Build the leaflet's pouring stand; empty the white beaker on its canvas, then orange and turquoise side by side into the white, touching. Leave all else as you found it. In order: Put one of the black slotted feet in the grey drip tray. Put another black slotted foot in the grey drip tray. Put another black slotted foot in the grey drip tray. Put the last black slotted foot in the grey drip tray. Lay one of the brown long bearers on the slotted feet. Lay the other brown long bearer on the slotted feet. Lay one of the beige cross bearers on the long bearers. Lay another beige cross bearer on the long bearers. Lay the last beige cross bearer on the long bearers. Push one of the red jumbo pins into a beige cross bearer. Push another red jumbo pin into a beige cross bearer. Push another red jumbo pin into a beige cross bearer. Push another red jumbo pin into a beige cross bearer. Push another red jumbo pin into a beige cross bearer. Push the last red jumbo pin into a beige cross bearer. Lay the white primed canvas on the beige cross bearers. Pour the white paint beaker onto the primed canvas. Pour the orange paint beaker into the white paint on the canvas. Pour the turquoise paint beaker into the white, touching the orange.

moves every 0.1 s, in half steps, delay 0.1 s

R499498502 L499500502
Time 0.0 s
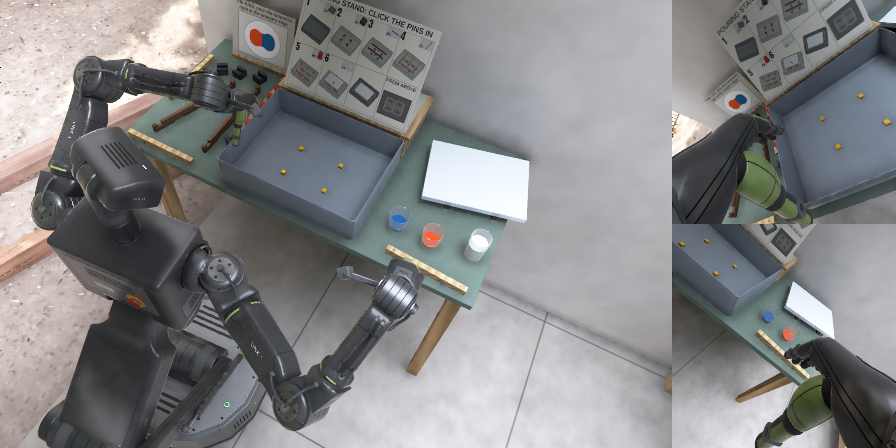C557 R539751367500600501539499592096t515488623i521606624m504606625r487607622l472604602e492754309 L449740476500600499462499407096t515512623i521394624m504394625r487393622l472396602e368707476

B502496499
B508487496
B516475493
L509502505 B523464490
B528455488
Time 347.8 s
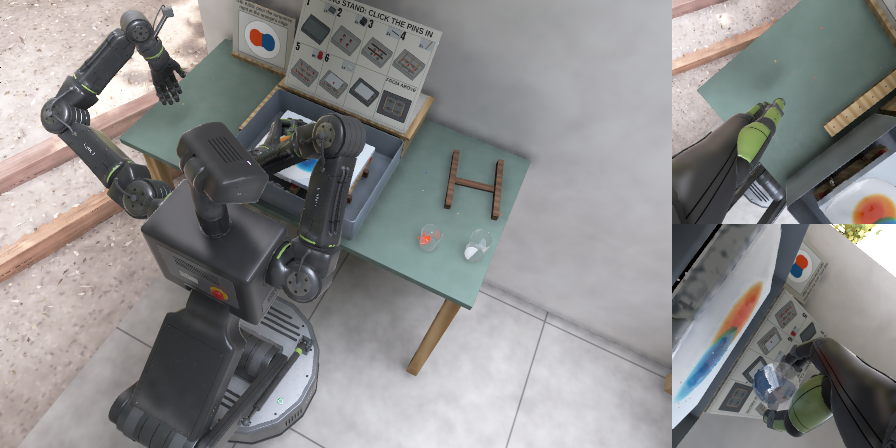C557 R488756486591512540460500592047t516513625i524575625m507575625r490543556l478542551e508697429 L407751517575561473549422460028t556397574i527357597m504350606r483355598l460377585e336741477

hold
hold
hold
R503500499498500503500e511506504
R504502500497500510500e526512506
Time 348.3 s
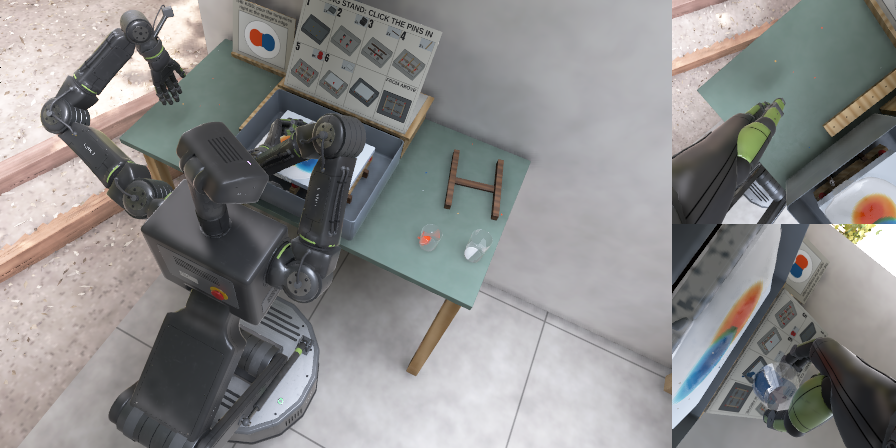C557 R488756486591513539460500592047t516513625i524575625m507575625r490543556l478542551e509697429 L407751517575561473549422460028t556397574i527357597m504350606r483355598l460377585e336741477

R507504500493500517500
R511506502490500522500
R512508503488500528500e559522495
R512510503488500532500e566528494
R514510504487500534500
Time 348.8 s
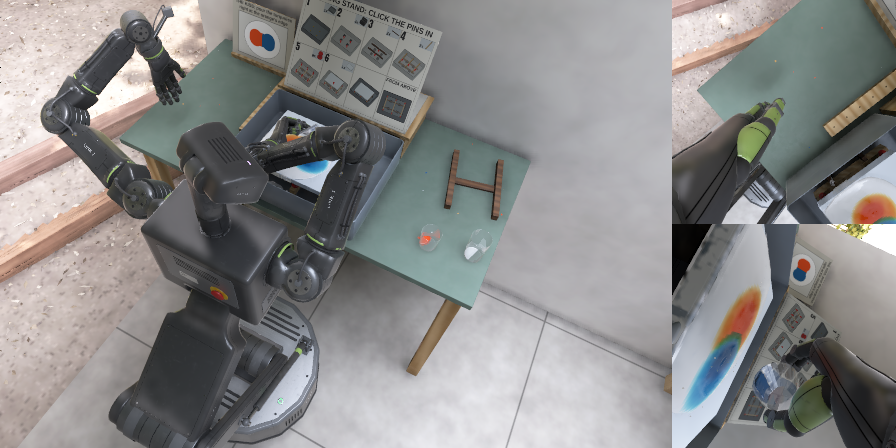C557 R491759487584540537460500592047t516513625i524575625m507575625r490543556l478542551e523702428 L407751517575561473549422460028t556397574i527357597m504350606r483355598l460377585e336741477

R514506504485500533500
R513504505485500533500
R513504505484500535500
R514502504486500536500
R514502504487500534500
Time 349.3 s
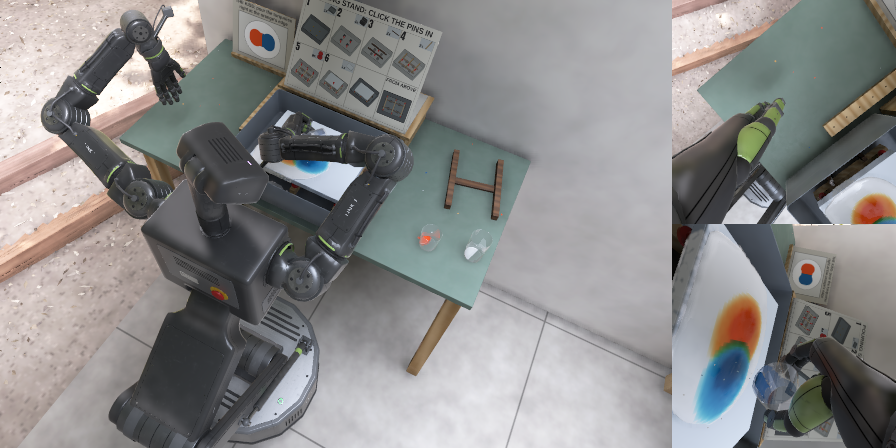C557 R493762489569566530460500592047t516513625i524575625m507575625r490543556l478542551e538709423 L407751517575561473549422460028t556397574i527357597m504350606r483355598l460377585e336741477

R514500504485500533500
R512498503485500533500
R512498503485500533500e536522477
R512498503487500534500
R512496503487500534500
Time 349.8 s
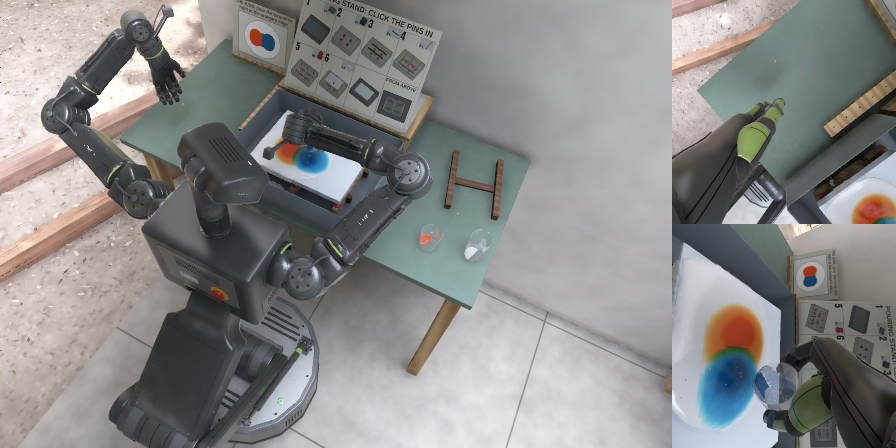C557 R496763490545587520460500592047t516513625i524575625m507575625r490543556l478542551e549716417 L407751517575561473549422460028t556397574i527357597m504350606r483355598l460377585e336741477

R512496503485500533500
R512496503485500533500
R512494503485500533500
R512494500487500534500
R516496496487502534500
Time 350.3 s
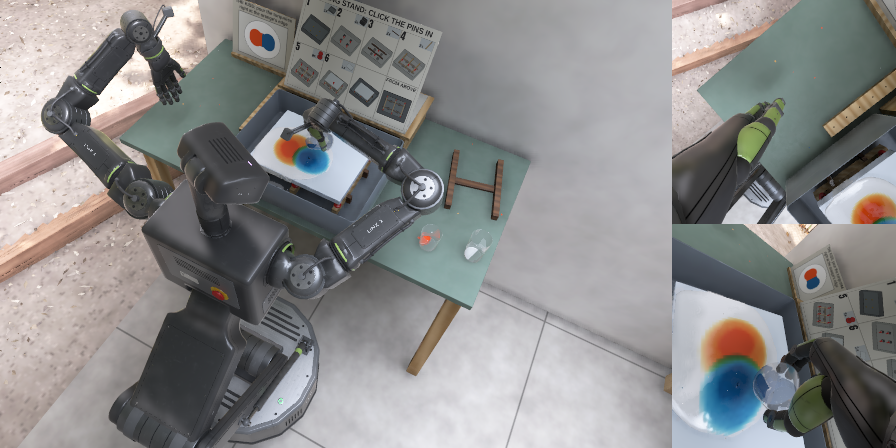C557 R498763490515599507460500592047t516513625i524575625m507575625r490543556l478542551e557724414 L407751517575561473549422460028t556397574i527357597m504350606r483355598l460377585e336741477

R530496485487504534500
R548496470487506534500e538532451
R567496453490510533500
R580498443492512533500
R587500435492512533500
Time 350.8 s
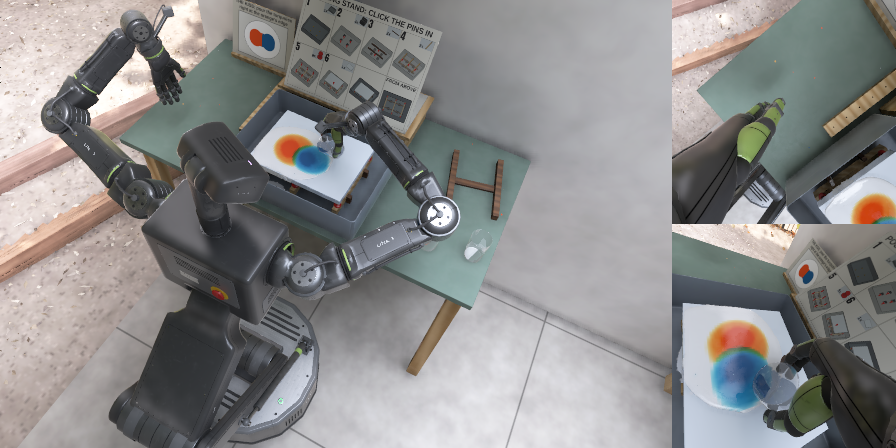C557 R510762481484599497467497594047t516513625i524575625m507575625r490543556l478542551e567735398 L407751517575561473549422460028t556397574i527357597m504350606r483355598l460377585e336741477

R590500434491512532500
R590500434491514532500
R589500436491514532500e512532405 Lm500501500
R588500433492514530500 Lm500497496
R588500433493512531500
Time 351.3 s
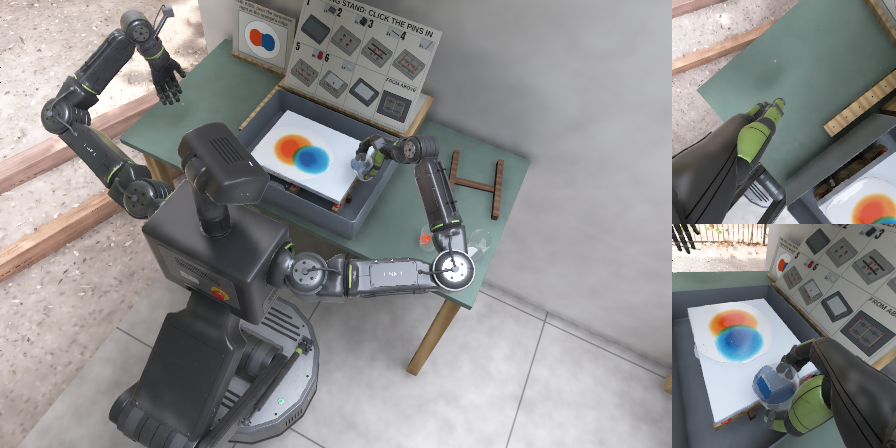C557 R533763463455589494480496598047t516513625i524575625m507575625r490543556l478542551e572746373 L407751517575561473549422460027t556397574i527357597m504352608r483355598l460377585e336741477

R590506434491512532500
R587512438491514532500
R577524443493512528500
R566540451494510522500
R545558466495506516500
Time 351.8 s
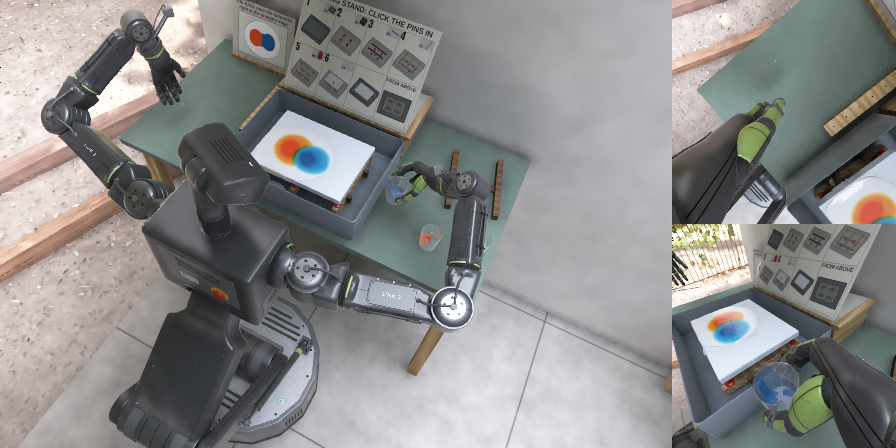C557 R554768447432574496492499600047t516513625i524575625m507575625r490543556l478542551e570753356 L407751517574561473549422460028t556397574i527357597m504350606r483355598l460377585e336741477

R526572480497504510500
R509582493
R501584498
R497572501
R500556500
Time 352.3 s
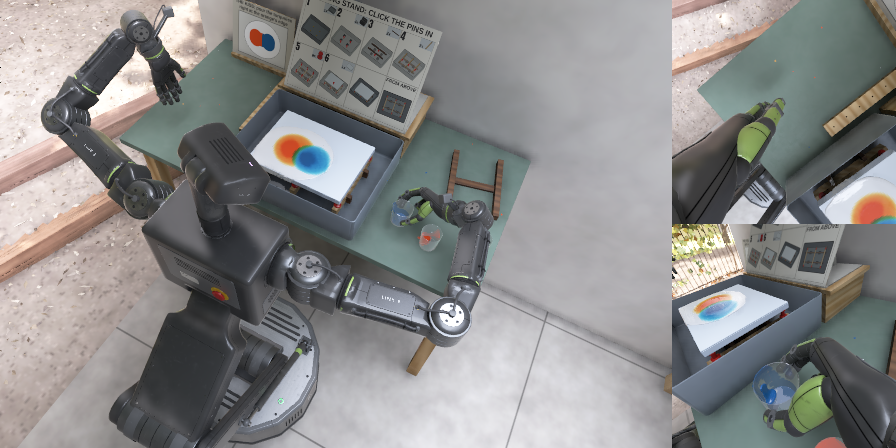C557 R557788445429570496494500600047t516513625i524575625m507575625r490543556l478542551e569756353 L407751517574561473549423460028t556397574i527357597m504350606r483355598l460377585e336741477

R500536500
R500520500
R497508501
hold
hold
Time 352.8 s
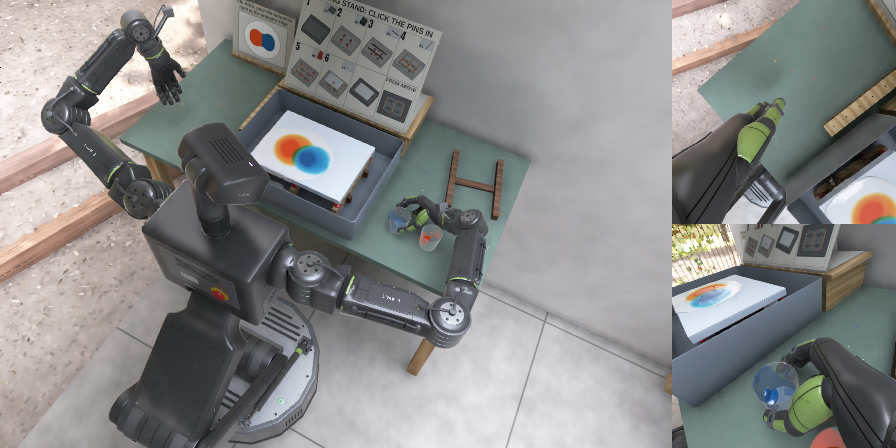C557 R557794445429571496494500600047t516513625i524575625m507575625r490543556l478542551e569756353 L407751517574561473549423460028t556397574i527357597m504350606r483355598l460377585e336741477

hold
hold
hold
hold
hold
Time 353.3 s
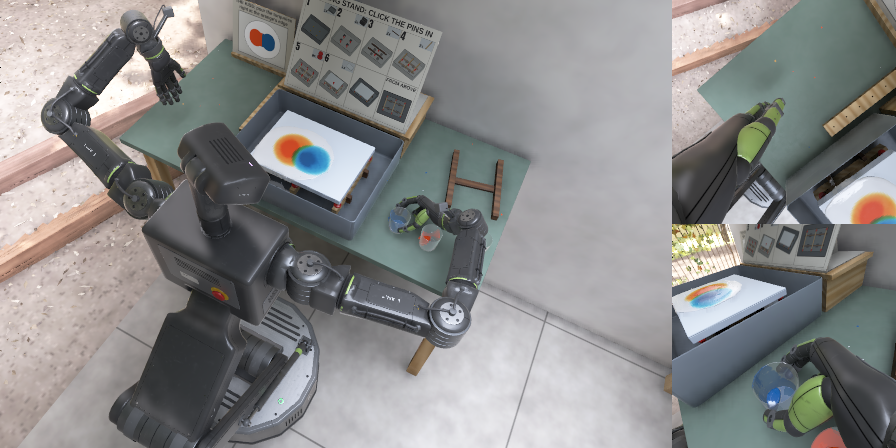C557 R557794445429571496494500600047t516513625i524575625m507575625r490543556l478542551e569756353 L407751517574561473549423460028t556397574i527357597m504350606r483355598l460377585e336741477

hold
hold
hold
hold
hold
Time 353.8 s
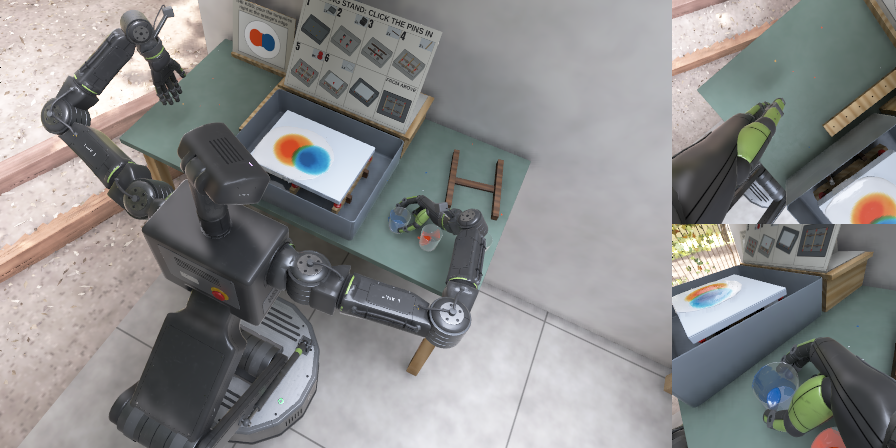C557 R557794445430571496494500600047t516513625i524575625m507575625r490543556l478542551e569756353 L407751517574561473549423460028t556397574i527357597m504350606r483355598l460377585e336741477

hold
hold
hold
hold
hold
